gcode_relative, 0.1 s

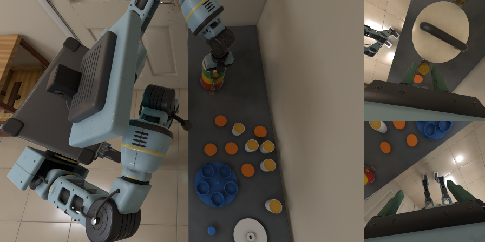R 361 57 293, 0 0 -100, 0 -100 0, 110. L 441 395 181, 0 0 -100, 84 55 0, 37. Base. Camera 523 -122 943, -18 30 -94, 93 37 -6

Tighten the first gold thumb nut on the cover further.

G4 P0
